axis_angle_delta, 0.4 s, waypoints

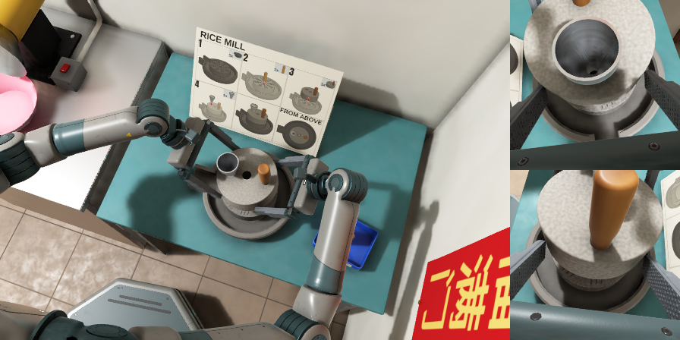R 535 -434 167, 11 66 -74, 98 -17 -1, 128. L 557 -309 162, -11 -62 -77, -99 17 1, 128. Base. Camera 172 -479 1303, 33 8 -94, 19 -98 -1

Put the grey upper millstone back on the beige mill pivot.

right position: -0.1 1.5 -0.9; rotation: 0.93 -0.28 0.23 2.9
left position: -0.8 -2.2 0.4; rotation: -1.00 0.07 0.01 3.9
base: 0.0 0.0 0.0
